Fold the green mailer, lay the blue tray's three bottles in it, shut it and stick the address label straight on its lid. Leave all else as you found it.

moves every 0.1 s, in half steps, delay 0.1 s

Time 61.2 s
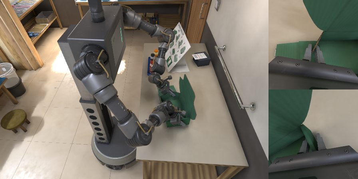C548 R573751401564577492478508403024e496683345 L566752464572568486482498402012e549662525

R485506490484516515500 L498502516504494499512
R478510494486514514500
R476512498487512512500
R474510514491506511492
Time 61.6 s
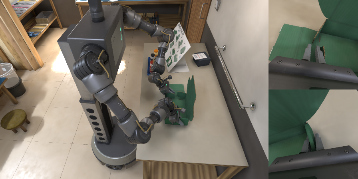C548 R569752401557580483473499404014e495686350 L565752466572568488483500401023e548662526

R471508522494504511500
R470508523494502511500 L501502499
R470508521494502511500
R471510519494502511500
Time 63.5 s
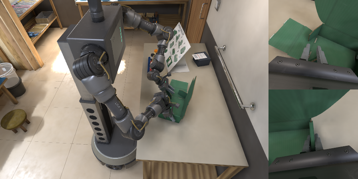C548 R558754409546586479473491404012e489694359 L564742467573568489485500401024e548660534

hold
Le500502503
Le496506501
Le493510501
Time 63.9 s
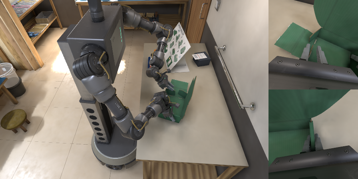C548 R558754410546586479473491404012e489694360 L563738468573568489485500401024e548661536

Le494510497
Le494512494
Le493514493
Le490516493
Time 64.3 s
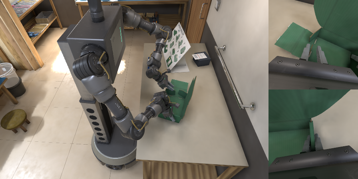C548 R558754410546586479473491404012e489694360 L563738468572568489485500401024e546663536

Le489520491
Le485526493
Le476538492
Le466552494
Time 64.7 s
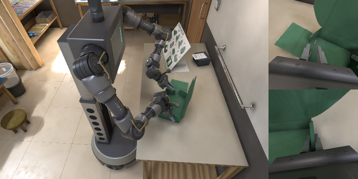C548 R558754410546586479473491404012e489694360 L563738468573568489485500401024e546664535

Le453568495
Le441584496
Le432592499
Le439584497
Le446576496
Le453568495
Le459562495
Le462556495
Le466550494
Le469546494
Le472544494
L500498506499506501512e474534508
L492492521499520501500e404596579
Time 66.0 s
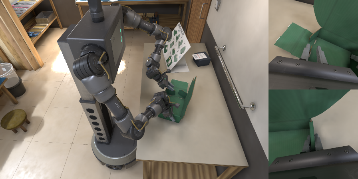C548 R558754410546586479473491404012e489694360 L563738468573568489484500401024e545665535

R499508499496498504500 L486488541499534501500e298642663
R499508499497496503500 L486488558499542499500e241628690
R497508500499494501500 L492494561497548497500e317544673
R497510500500494500500 L502506554497554497500
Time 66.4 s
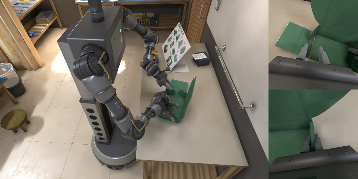C548 R558754410546586480474491404012e489694359 L559737471567570474467497406036e513685561

R497510500501492499500 L505518534497550503500
R497510500503492497500 L503518509497530506500
R499510499503492497500
R497510497506492497500
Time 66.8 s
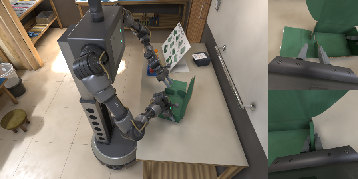C548 R558754410549586483478493403012e489693356 L560739477558570457444496418036e511678572

R496510498506490497500
R497510500503490497504
R497510500503492497500
hold
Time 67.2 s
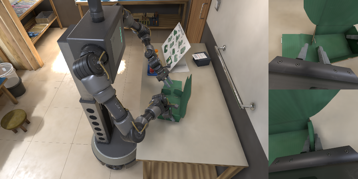C548 R558755411551585488482496402011e490691353 L560739477557570457443496418036e511678573

hold
hold
hold
L513516490500502500490
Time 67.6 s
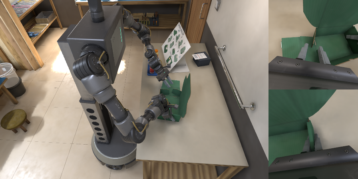C548 R558755411552585489483498401010e490691353 L560739477557570457443496418036e511678573

L527532479500506497500
L536540474500506497500
L534538475500506500500
L530534479500504500500
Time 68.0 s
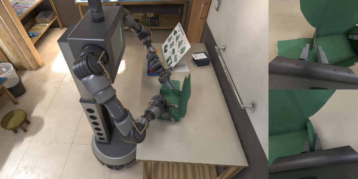C548 R558755411552585489483498401010e490691353 L565745473557569455441496420026e513680567

R497508497500498500510 L524528482500502500474
R496510498500500500506 L513518490
R492510500501502499500 L504506493500496500500
R490508501 L496500493501480499500
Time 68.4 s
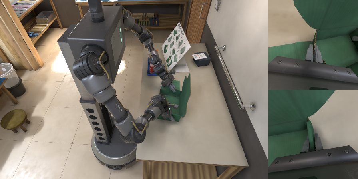C548 R557755411552585490483498401017e490691352 L569750470556569454440496420003e514682563

R489508503502502496500 L493500487504462499500e481540454
R492508500500502497500 L492500483504450499500e479550432
R494508497 L492502483503448497500e483550416
L490506487502456496500e489540419
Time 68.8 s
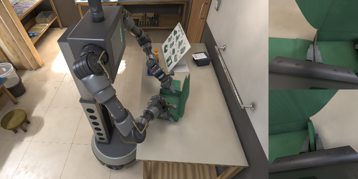C548 R556756411553584490481500402016e490690352 L568750468566569472462499407002e511691551

L490512490502470496500
R499510496 L492518497501484499500
R497512494500500497492 L490522501
L491522503
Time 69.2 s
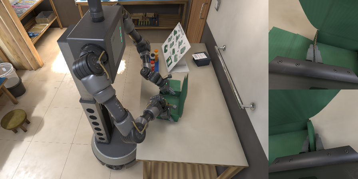C548 R556756411552585490481500402016e490690352 L566750466573566485480500402002e510695542

L493522504501500504500
hold
R499510496
hold
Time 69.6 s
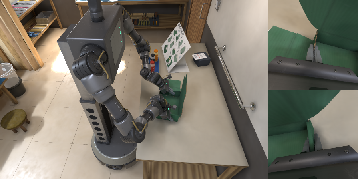C548 R556756411552585489480500402010e490690352 L566750466573567485480500402002e510695542

hold
R499516496
R499520496
R499524496 L494520503
R499528496
R499530496
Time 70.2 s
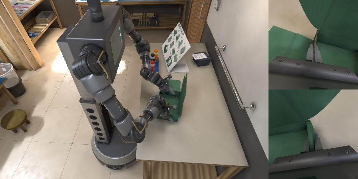C548 R556756411552585489480500402011e490690353 L566750466573567485480500402002e510695542

R499532496
R499534496
R499534496499496496503
Re524484491
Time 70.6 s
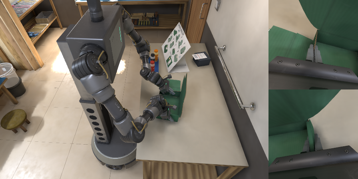C548 R555756411552585489480500402011e489691353 L566750466573567485480500402002e510695542

R500536494
R500536494499496496500
hold
R526500492502502490500 L510502502499498499500
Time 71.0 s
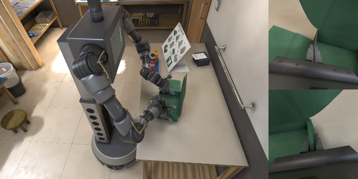C548 R549757413545589490482498402017e480697359 L565750465572568485479500402003e510695542

hold
R614498446509514463497
hold
R545500468503500483497
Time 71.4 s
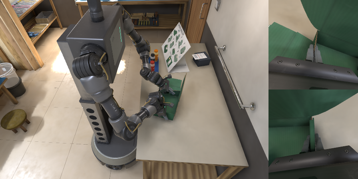C548 R553757413547588489480498402017e487693355 L567751466573567486481500402003e510695542

hold
L494500500500502500500
R500506500
hold
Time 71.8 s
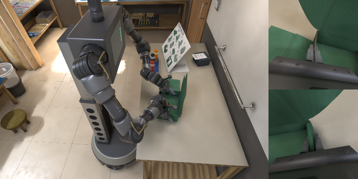C548 R555756411549586490481500402014e488692354 L566751466573567485480500402002e510695542

hold
R494504497499502496500
R492502497499504493500 L500500500500500500518
R487500498497504491500 L500500500
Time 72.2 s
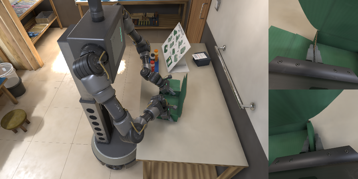C548 R554756411550586489480500402014e488691353 L567751465573567485480500402002e510695542

R489500497497504491486
R489502497
R494504497500502497500
hold
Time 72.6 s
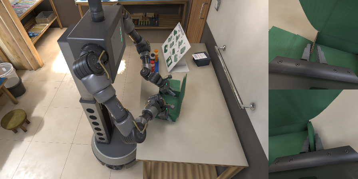C548 R553756411553584487477500403010e490689351 L567751465573567485480500402020e510695542

L499494501
L494458503499500501500
L493422507497500503493
L494428517491500508500e516478543
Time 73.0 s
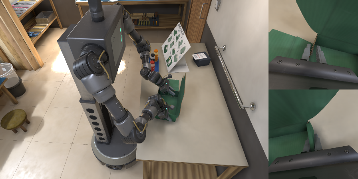C548 R553756411553584487477500403009e490689351 L566745466573567485480499402020e512693543

L497456528486500514500e490480571
L496476537481500518500e463486585
L494478537480500519500
L496480540478500518496e450488572
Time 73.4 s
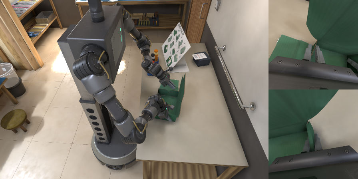C548 R552756411553584487477500403009e490690351 L565736471566572478481488403013e507690558

R501504499499498499500 L498484544478500518500e465480564
R503504497 L498488549480500519500
R504504496499496499500 L497490552480502519500
R506504494 L504496565480502519500
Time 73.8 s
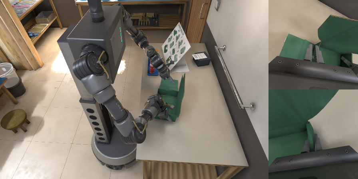C548 R553756411553584488478500403009e490689351 L564733480558575468484472405009e502685569

R507504493501494499500 L514506584483502517500
R507506493500494500500 L523518600484502512500
R507506493499494499500 L526528602486502508500
R507506493499494499500 L525548590481502507500
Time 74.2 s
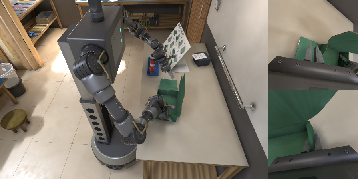C548 R554756410554584490481500402009e490689350 L567734497550576458486460410009e499674583

R509506492500494500500 L523572564476500507500
R507506490 L515572539479500504500
L507542516
L503512503497500500500
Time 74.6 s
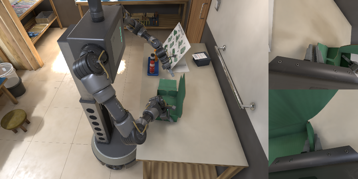C548 R555756410554584491484500401009e490688349 L571746509547571448487447416009e495675585

hold
hold
hold
hold
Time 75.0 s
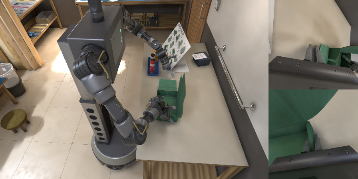C548 R555756409554584491484500401009e490688349 L571747509547571448487447416009e495675585

hold
L501502499
hold
hold
L501500499
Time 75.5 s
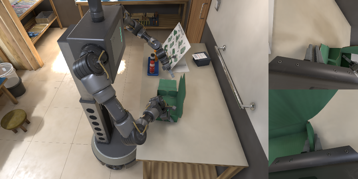C548 R555756409554584491484500401009e491688348 L571747508547571448487447416009e495675585

hold
L500502497
L492514491
L483528483
L481534474
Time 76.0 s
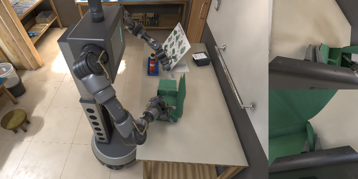C548 R555756409554584491484500401009e491688348 L569750507547571448487447416009e494677583

L485532467
L489526463
L491516459500500500521
L495482469
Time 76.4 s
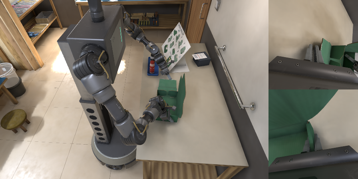C548 R555756409554584491484500401009e491688348 L567754501547571448487447416009e493681580

L495448474499500501500
L495432469494500503500e514480514
L493434455489500503517e515488505
L493440443486500503500
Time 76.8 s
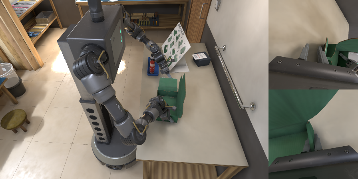C548 R555756409554584491484500401009e490688349 L566743494547569445488444418040e495679580

R501506501500498500500 L493446438486500503520
L492454433483500502500
L489466428483500502500
L489484425493500501500
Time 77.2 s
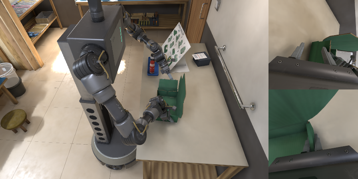C548 R555756409554584491485500401009e491688348 L564734481546564438489435425060e496682576

L489498422504502499508
L489514425517502498500
L489526430527500496496
L491538445538500494500
